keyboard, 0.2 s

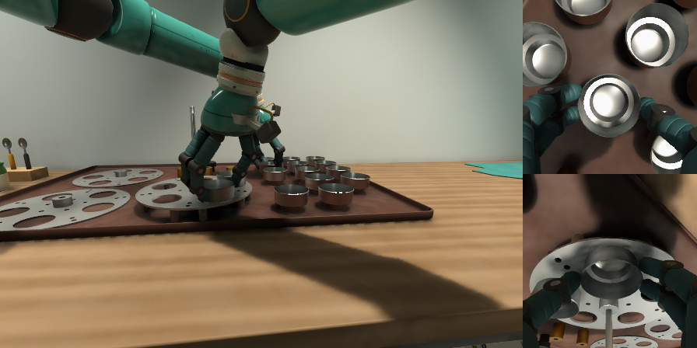R -68 98 364, -26 94 24, -67 0 -74, 53, tips 0 -35 146, 12 35 147, -12 35 147. L 20 110 609, 28 94 22, 62 0 -79, 50, tips 0 34 145, 12 -33 147, -12 -33 147. Base. Head 27 13. Camera 148, 0 22 97, 100 0 0

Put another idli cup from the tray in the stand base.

R> z11 thumb 0 -5 0 index 0 4 0 middle 0 4 0 L> x16 thumb 0 -5 -2 index 0 3 0 middle 0 3 0
